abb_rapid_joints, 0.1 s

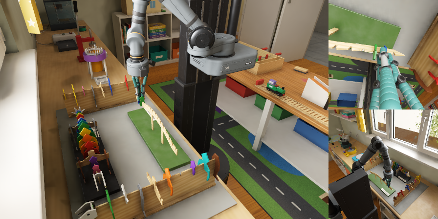R joints 73 44 35 133 -7 14 -87, -25 -395 133, -1 0 -100, -50 -87 0, 9. Torso joints 797. Base. Camera 898 -714 710, -74 37 -56, 44 90 0
MoveAbsJ [73.2,44.1,35.1,132.9,-7.1,13.7,-87.1], vmax, fine, tool0;
g_MoveTo 8.5;
Set_torso [796.9];
Set_base [0.0,0.0,0.0];

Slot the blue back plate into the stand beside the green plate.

MoveAbsJ [73.1,44.2,35.3,132.9,-7.1,13.5,-87.0], vmax, fine, tool0;
g_MoveTo 23.7;
